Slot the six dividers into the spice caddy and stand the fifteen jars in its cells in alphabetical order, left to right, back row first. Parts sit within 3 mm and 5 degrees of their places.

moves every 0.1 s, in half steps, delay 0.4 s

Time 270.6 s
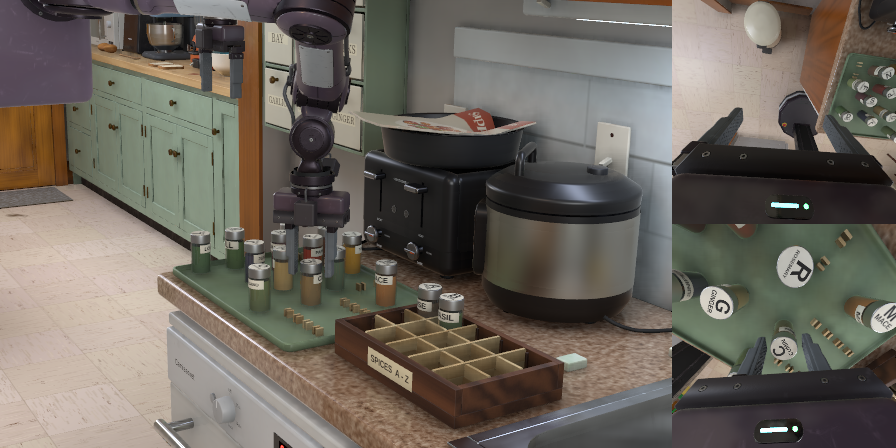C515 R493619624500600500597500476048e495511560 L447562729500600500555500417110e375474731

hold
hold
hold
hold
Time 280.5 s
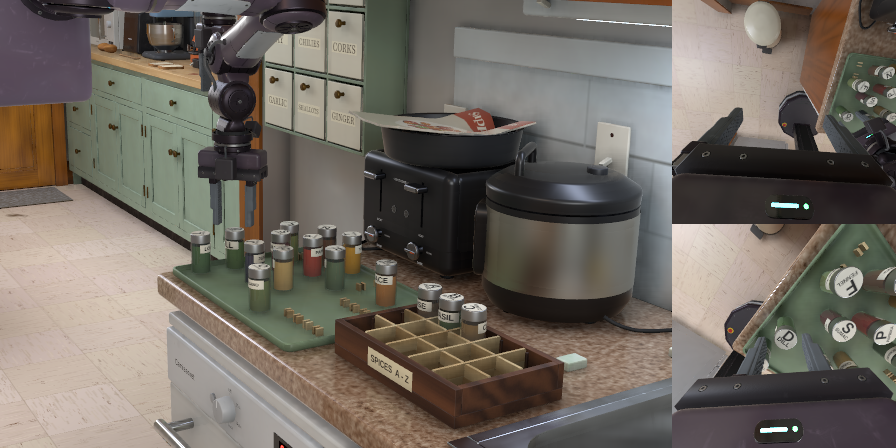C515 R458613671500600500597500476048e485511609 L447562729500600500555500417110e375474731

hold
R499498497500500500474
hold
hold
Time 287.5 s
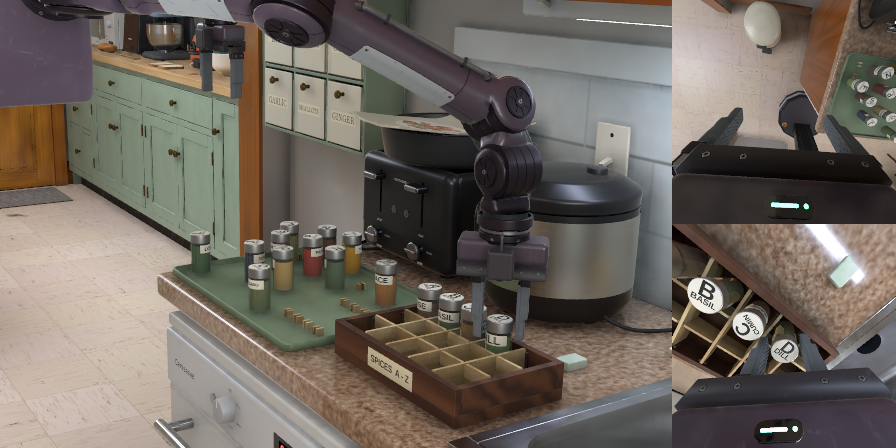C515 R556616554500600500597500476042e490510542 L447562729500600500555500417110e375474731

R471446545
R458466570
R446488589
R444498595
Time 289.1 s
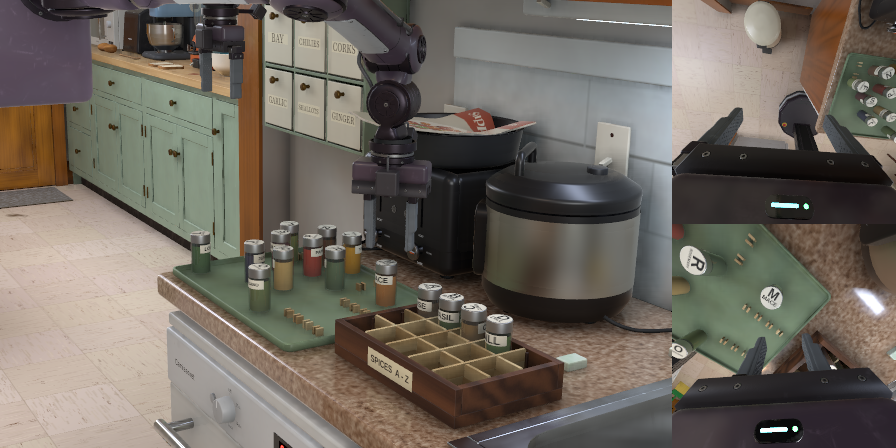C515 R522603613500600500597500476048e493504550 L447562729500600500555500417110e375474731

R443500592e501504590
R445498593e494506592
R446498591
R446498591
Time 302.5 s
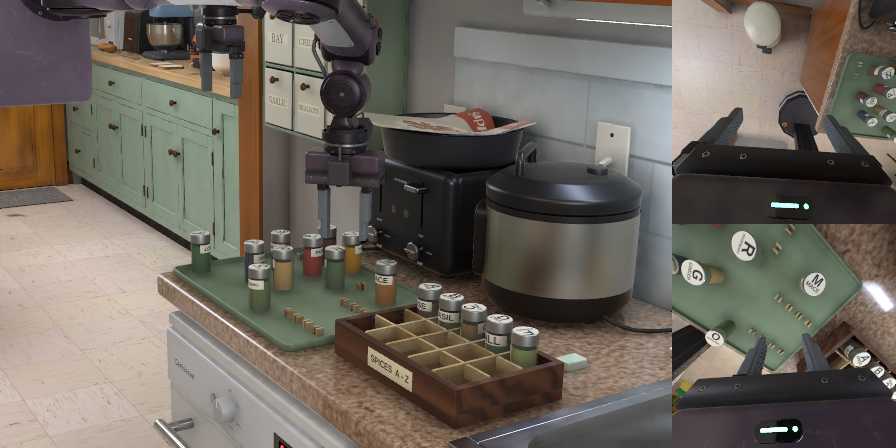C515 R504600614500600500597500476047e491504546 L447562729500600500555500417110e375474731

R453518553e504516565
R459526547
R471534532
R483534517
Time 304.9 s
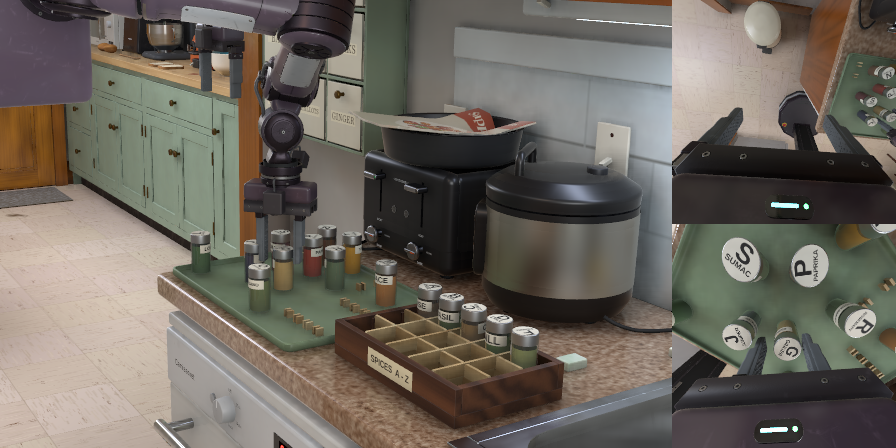C515 R481619642500600499597500476047e494517578 L447562729500600500555500417110e375474731

hold
hold
R501500496
R503500497
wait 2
R499498497
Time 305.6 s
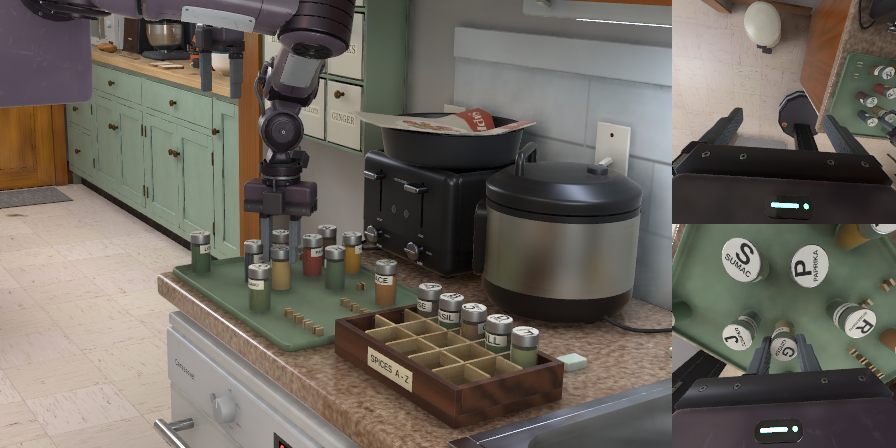C515 R481619642500600499597500476032e494517578 L447562729500600500555500417110e375474731

R499478496
R501450496e505470493
R506424489e506456483
R513412475e506452466
R529426451e503450444 Le509504499
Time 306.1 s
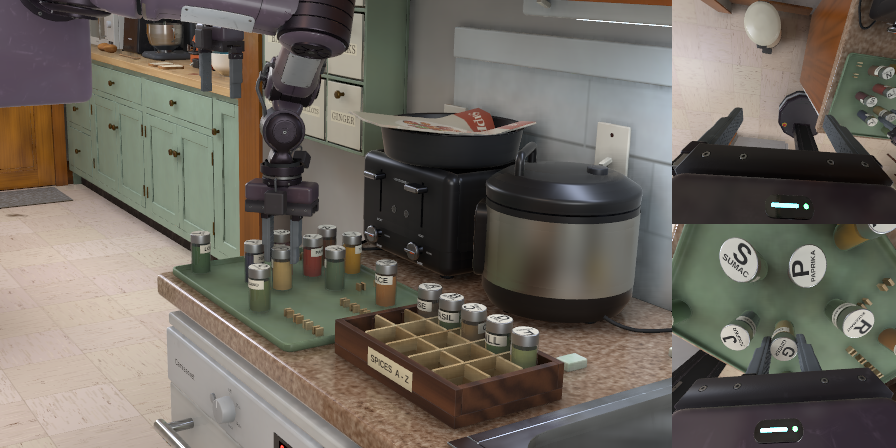C515 R481618642500600499597500476032e495516577 L447562729500600500555500417110e375474731

R548450428e496452428 Le509500499
R559472415e492468418
R560488411e486490416
R561494409500498500500e481492418
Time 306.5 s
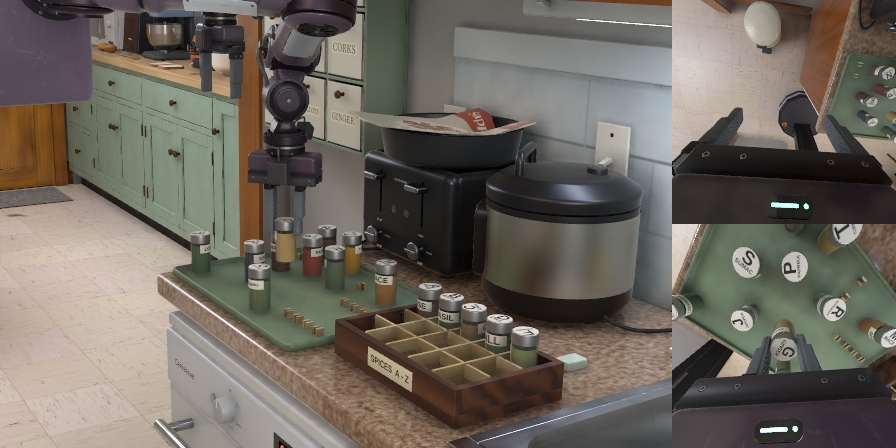C515 R484602638500600500597500476032e496505568 L447563729500600500555500417110e374474731

R560492411
R558492411
R558494411
R560494411
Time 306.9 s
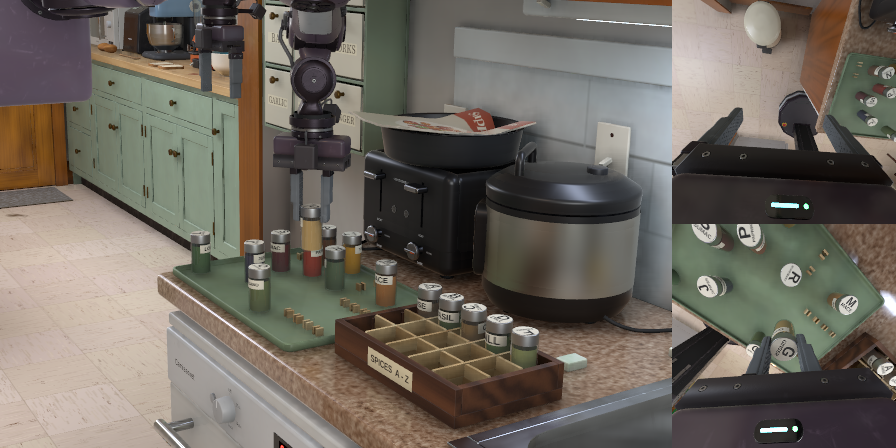C515 R495597622500600500597500476032e494501553 L447562729500600500555500417110e375474731

R559494413
R555494420
R547496430
R535502445
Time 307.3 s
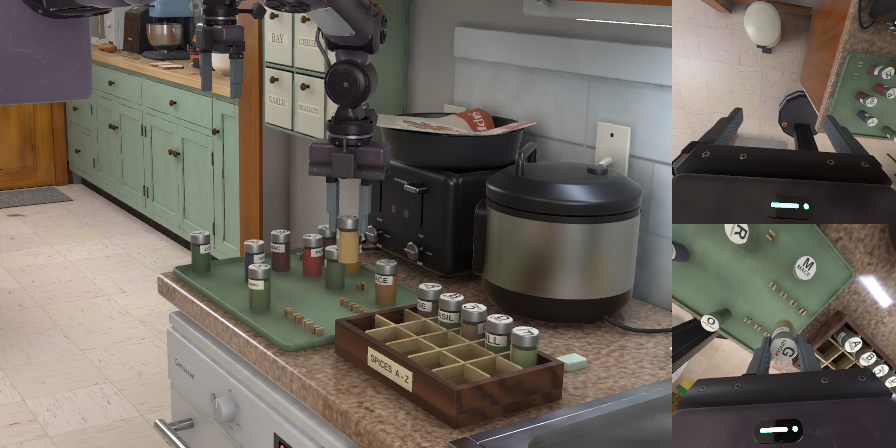C515 R509595602500600500597500477032e487501536 L447562729500600500555500417110e375473731

R523504461
R511502481
hold
hold
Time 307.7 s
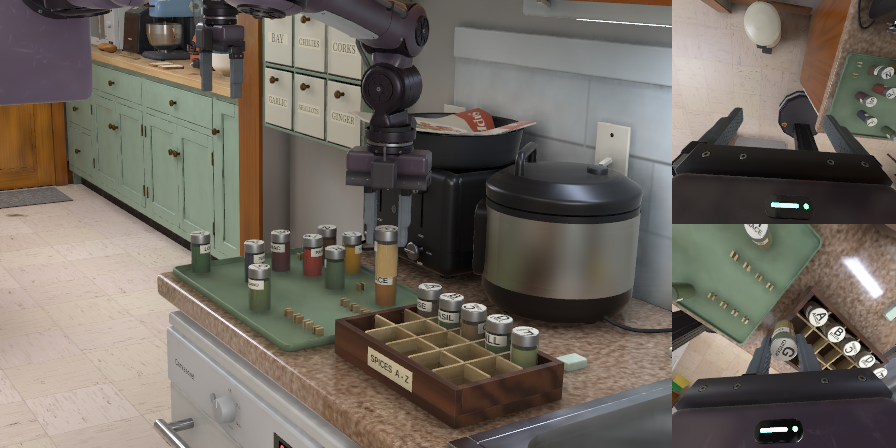C515 R522595584499600500597501477032e481502527 L447562729500600500555500417110e375473731

hold
hold
hold
R495498502
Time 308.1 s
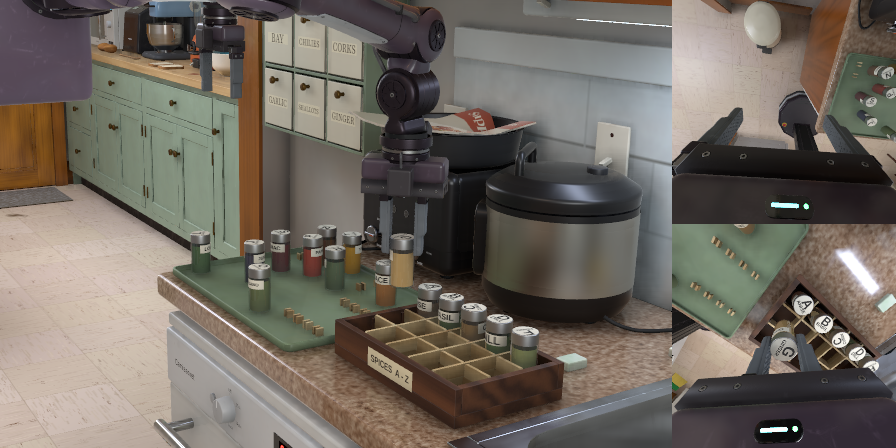C515 R526596579500600500597500476032e480502525 L447562729500600500555500417110e375473731

hold
hold
hold
R496518499
R496542494
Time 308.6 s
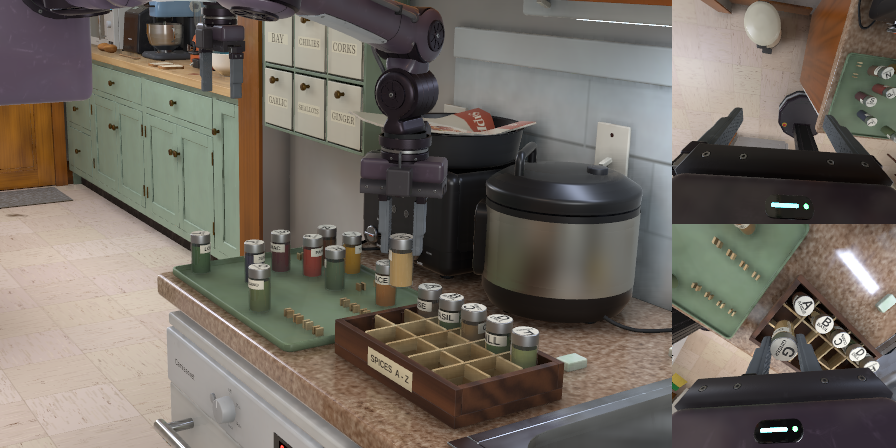C515 R525596579500600500597500476032e480502525 L447562729500600500555500417110e375473731

R496560494e514508520 Le505502498
R496568499e518508526
R497556501
R496540501
R496520501
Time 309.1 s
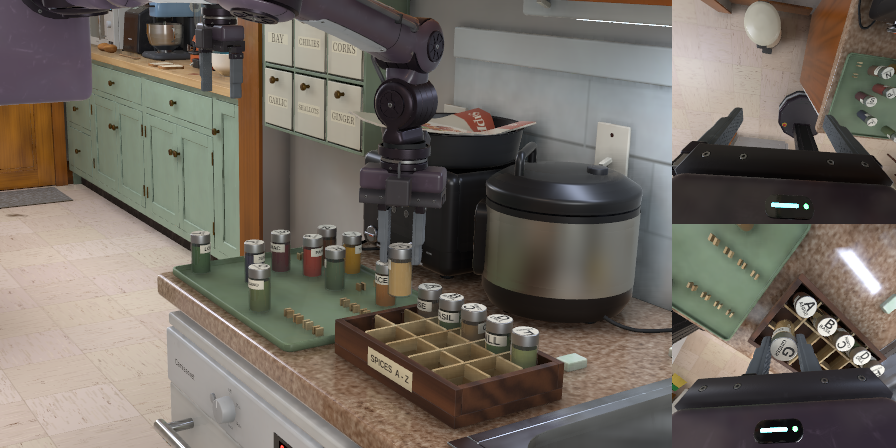C515 R525601579500600500597500476032e481504526 L447562729500600500555500417110e375473731

hold
hold
hold
R500498500
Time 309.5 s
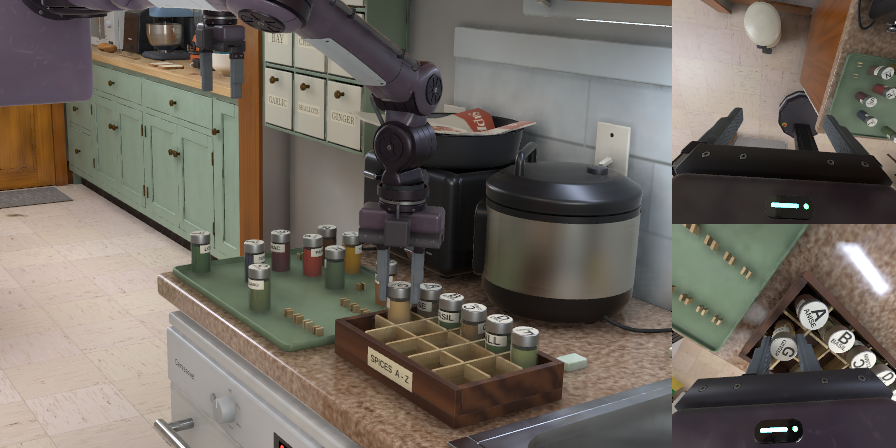C515 R525614579500600500597500476032e484506530 L447562729500600500555500417110e375473731

R501500498
R498502499
R498504499500502500510
hold
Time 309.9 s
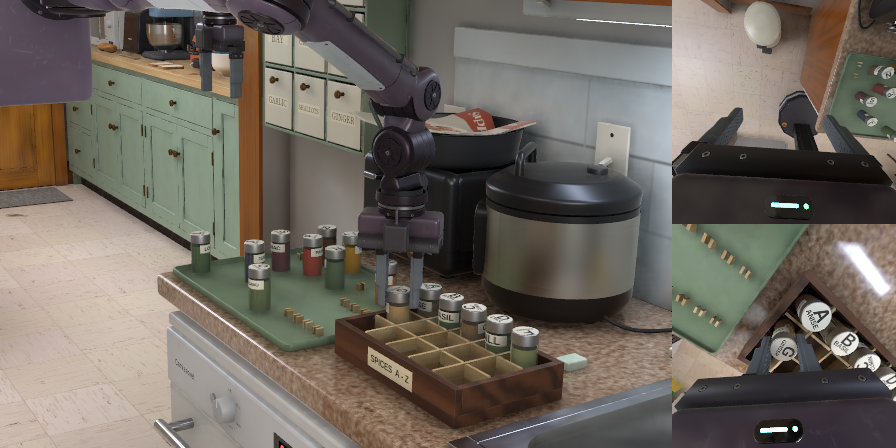C515 R525615579500600500597500476032e484506530 L447562729500600500555500417110e375473731

hold
hold
hold
hold
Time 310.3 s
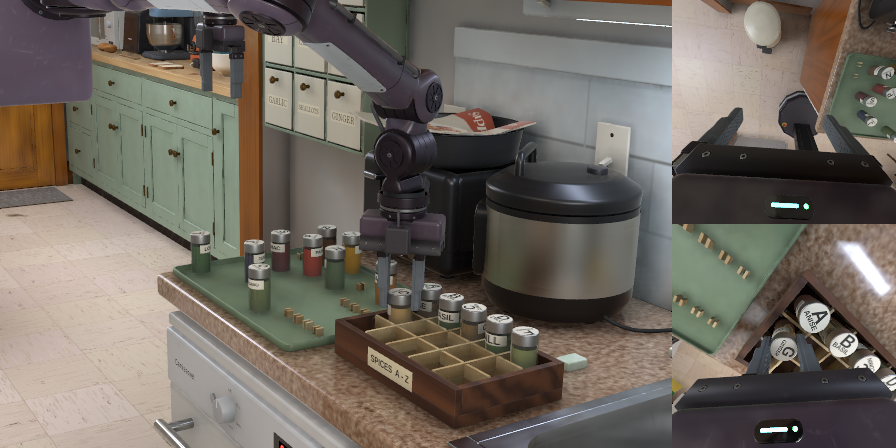C515 R525616578500600500597500476032e484506530 L447562729500600500555500417110e375473731

hold
hold
R496474501
R492450505
R477440528
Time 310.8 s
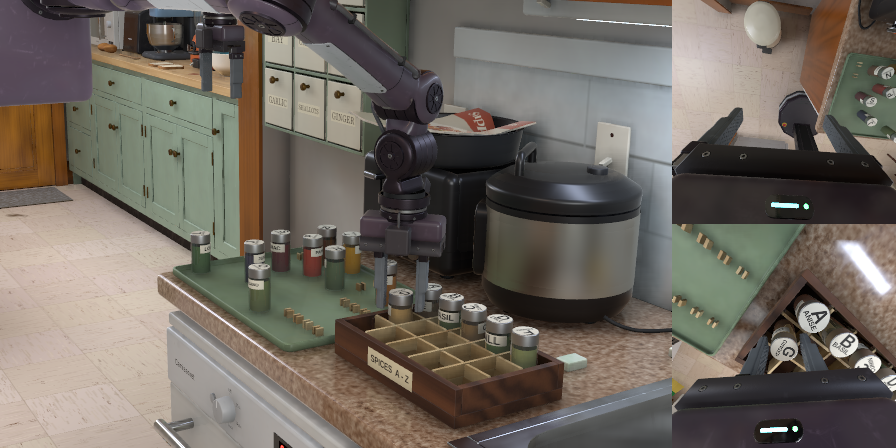C515 R525616578500600500597500476042e484506531 L447562729500600500555500417110e375473731

R458446551500498500505
R442466571
R434488582498500499500e525494541
R431500585e531494556
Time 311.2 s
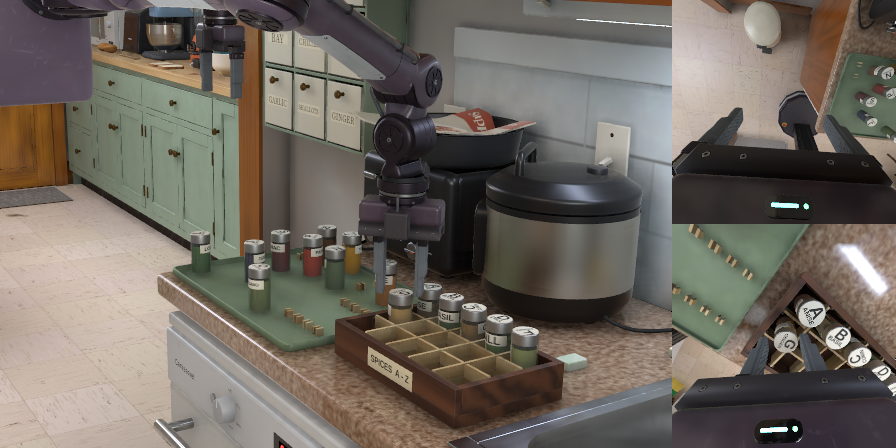C515 R524609579500600500597500475042e483505529 L447562729500600500555500417110e375473731

R432500586
R431498585
R429498585502500501500
R429498585e527504578
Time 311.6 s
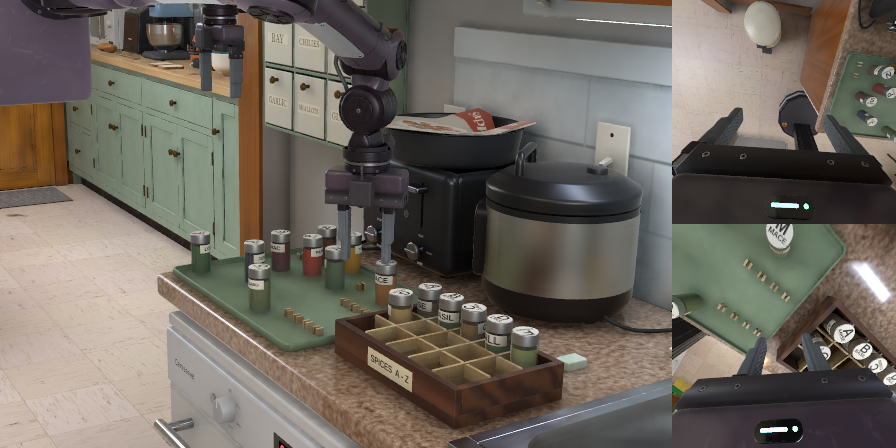C515 R512603596500600500597499476047e485503532 L447562729500600500555500417110e375473731

R431498585e526502586
R431500585e520506592
R431500584e513512594
R437500579e506508594
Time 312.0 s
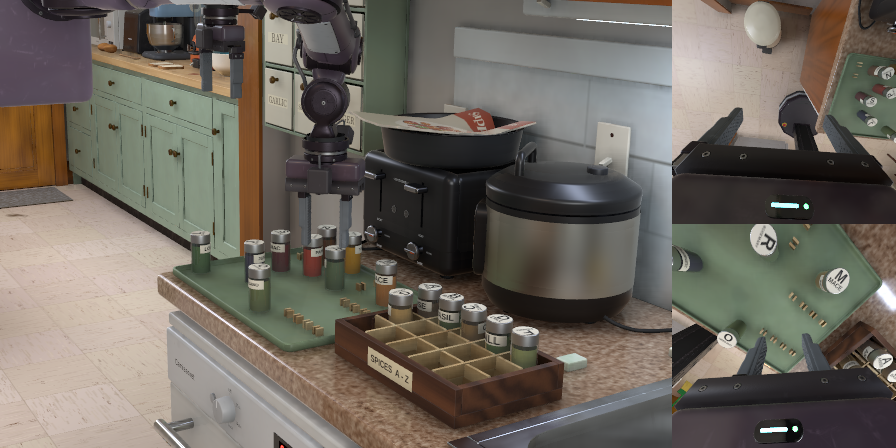C515 R497603615500600500597500476047e491504545 L447562729500600500555500417110e375473731

R442502572
R445508563
R452514555
R464522540
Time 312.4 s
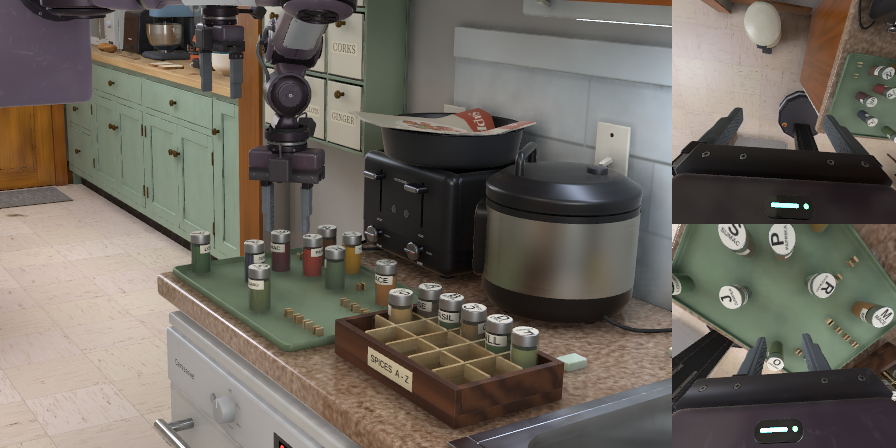C515 R480604636500600500597499476047e496505570 L447562729500600500555500417110e375474731

R476526525
R490518511
R497504501
hold
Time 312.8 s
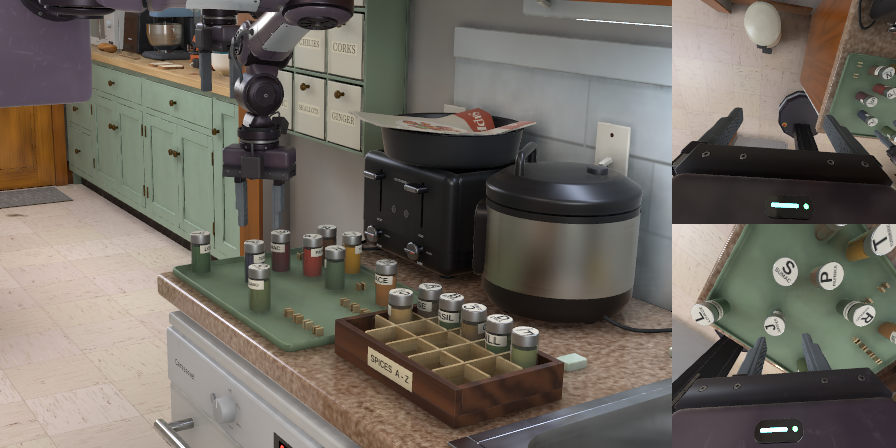C515 R470607649500600499597499476047e494509586 L447562729500600500555500417110e375474731

hold
hold
hold
R501500496
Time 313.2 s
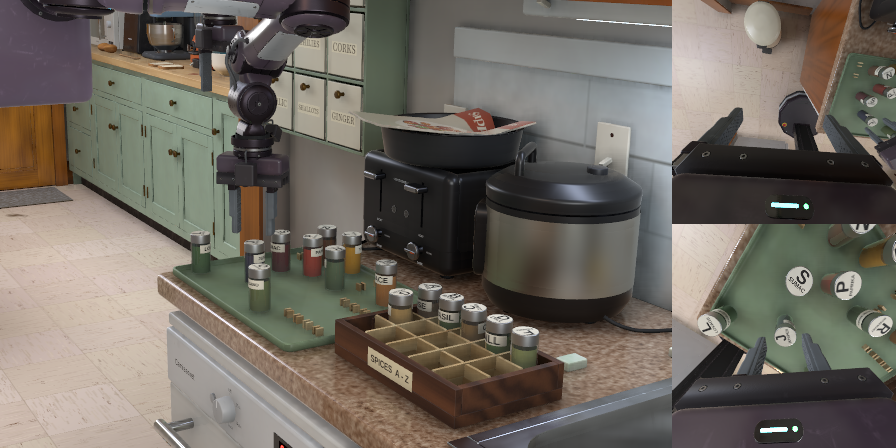C515 R469609651500600500597500476047e493511588 L447562729500600500555500417110e375474731

hold
hold
hold
R499520496
R499540497
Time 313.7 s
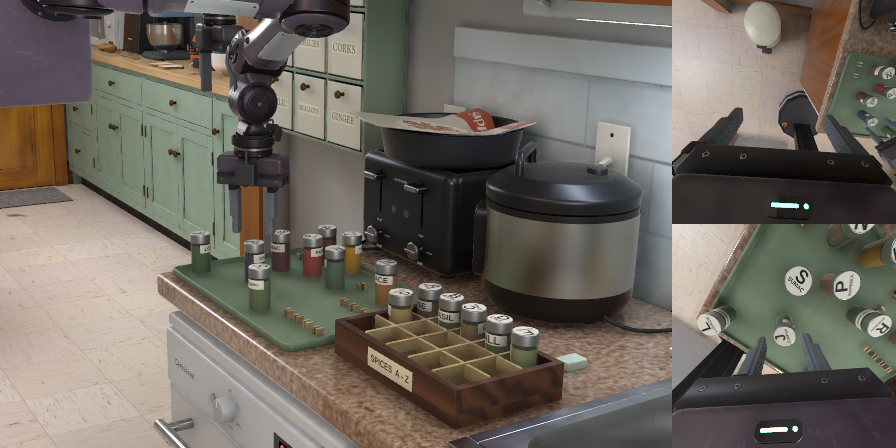C515 R469609651500600500597500476047e494511588 L447562729500600500555500417110e375474731

R499544497
R499536497
R499520497
hold
hold
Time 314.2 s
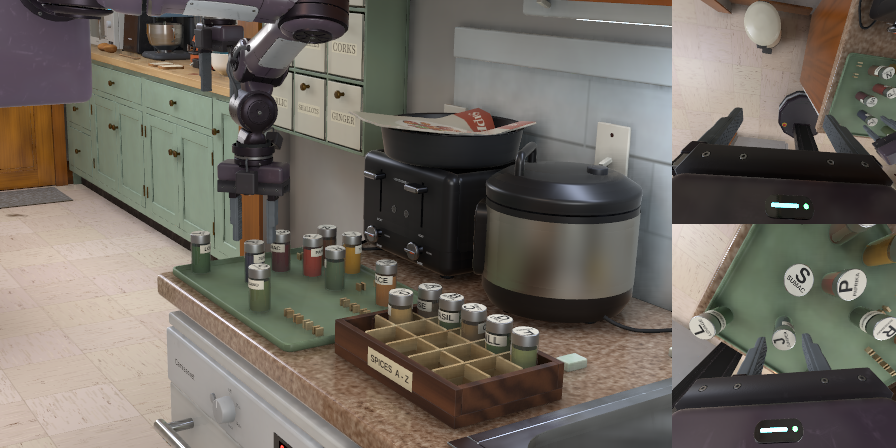C515 R469615650500600500597500476047e493515588 L447562729500600500555500417110e375474731

R499498497500500500475
hold
hold
hold
hold
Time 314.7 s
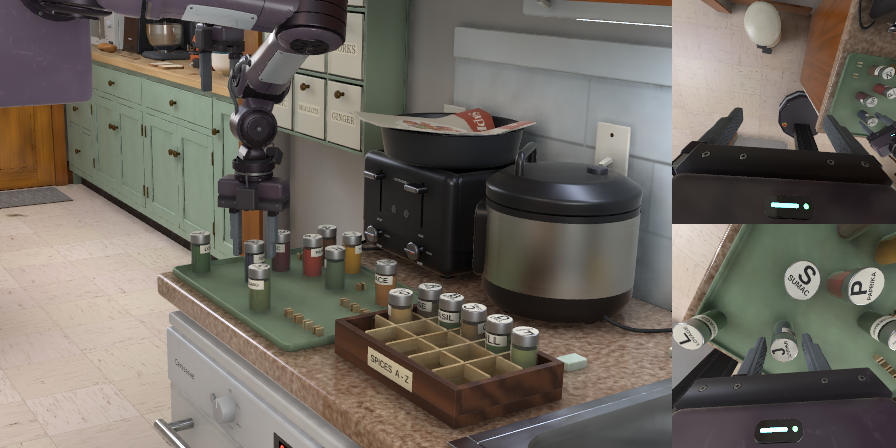C515 R469619650500600500597500476047e493517589 L447562729500600500555500417110e375474731

hold
hold
hold
R499478497e502484501
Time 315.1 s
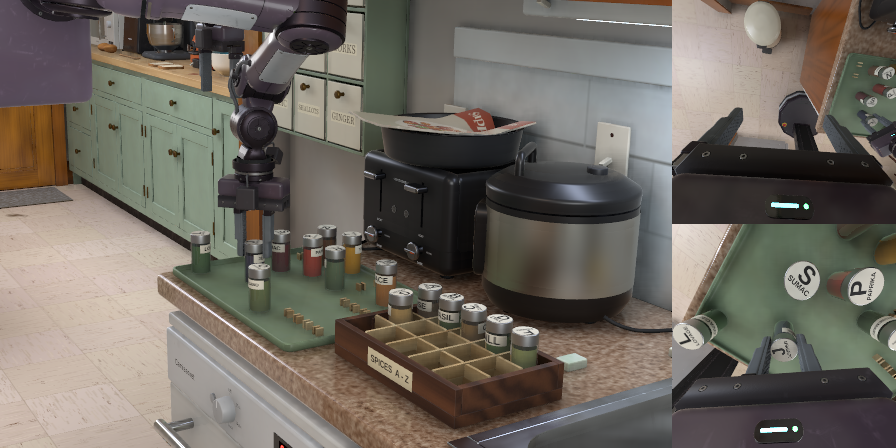C515 R469619650500600500597500476033e493517589 L447562729500600500555500417110e375474731

R499452496e505468498
R504430489
R512418479
R530426460
R544446437e509454429
R555468424e505450423
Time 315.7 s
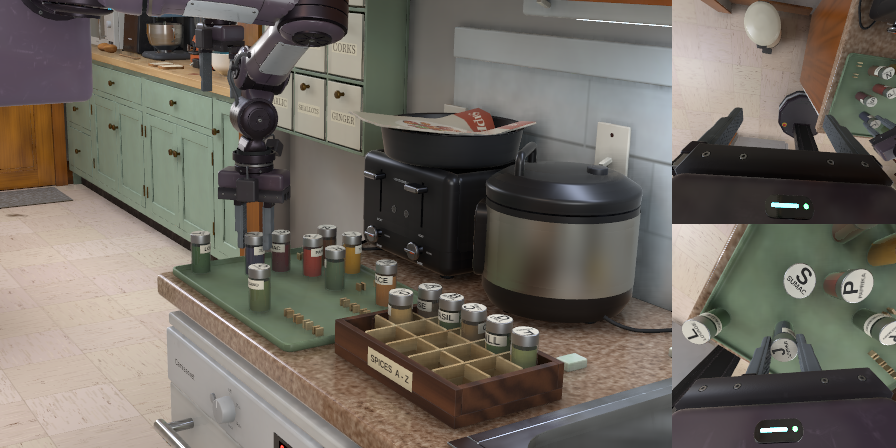C515 R470612650500600500597500476032e494511587 L447563729500600500555500417110e375474731

R560486418e499472415
R561494416e494488411
R560496418
R559496419
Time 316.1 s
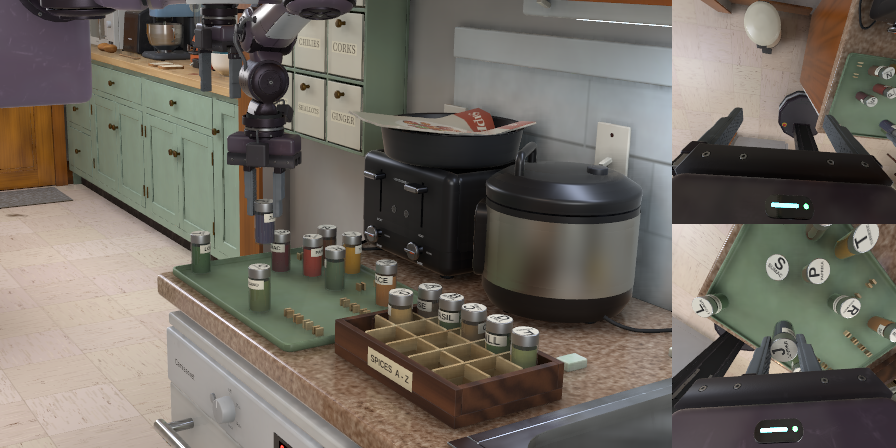C515 R477598640500600500597500476032e496500572 L447562729500600500555500417110e375473731

R560496418
R560494418
R560494418e475498440
R560494418e474496444
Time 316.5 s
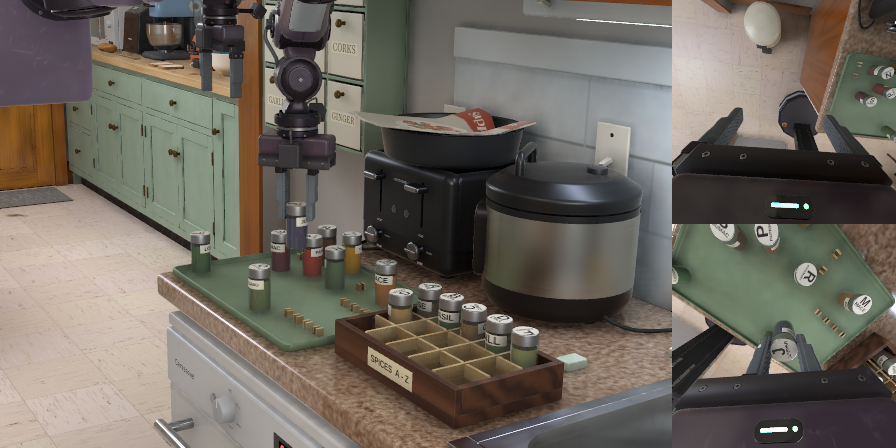C515 R491597622500600500597500476032e493499551 L447562729500600500555500417110e375473731

R559494419e475506452
R559496419
R559496419
R557494421
